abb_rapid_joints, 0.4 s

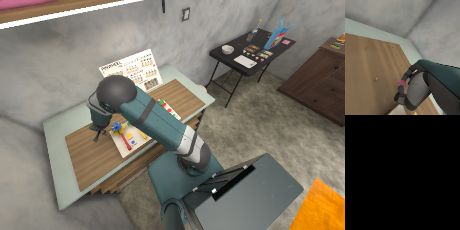R joints -39 40 106 -3 0, 506 386 49, 0 0 -100, 77 63 0, 5, tips 17 32 105, 19 61 108, 7 44 67. Torso joints 613. Base. Camera 1 139 751, 48 -27 -84, -49 -87 0
MoveAbsJ [-39.4,40.1,106.1,-3.3,0.0], vmax, fine, tool0;
g_MoveTo 5.3;
Set_thumb [17.4,32.2,105.4];
Set_index [18.5,61.2,107.8];
Set_middle [6.7,43.7,66.6];
Set_torso [612.7];
Set_base [0.0,0.0,0.0];

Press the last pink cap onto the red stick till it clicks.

MoveAbsJ [-34.6,27.7,117.9,-2.4,-0.2], vmax, fine, tool0;
g_MoveTo 3.3;
Set_thumb [17.3,32.7,104.7];
Set_index [18.5,58.6,106.7];
Set_middle [6.7,43.7,67.0];
